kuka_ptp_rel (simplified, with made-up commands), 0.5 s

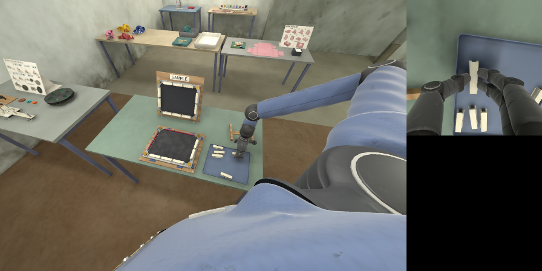R joints 82 71 -122 121 -56 -20 -11, 469 -450 33, -2 2 -100, -82 57 3, 12, tips 0 -19 176, 15 15 178, -15 16 177. Torso joints 915. Base. Camera 124 -39 873, 56 -23 -80, -39 -92 0

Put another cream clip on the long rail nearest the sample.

PTP_REL {A1 5.20, A2 -6.97, A3 2.15, A4 -0.18, A5 -5.24, A6 4.55, A7 9.31}
GRIP(0.0)
SET_base({forward 0.0, left 0.0, turn_left 0.05})
